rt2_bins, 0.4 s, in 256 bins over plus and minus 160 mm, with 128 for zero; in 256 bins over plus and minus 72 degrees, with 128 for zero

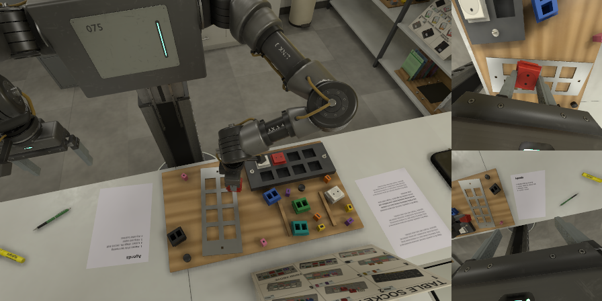R 367 -202 428, 0 0 -100, 0 -100 0, 110. L 351 204 122, 0 0 -100, 95 -30 0, 39. Base. Camera 745 130 935, -54 7 -84, 20 98 -4

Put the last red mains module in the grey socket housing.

0 128 128 128 128 128 128 0 115 215 128 128 128 141 188 128 128 128
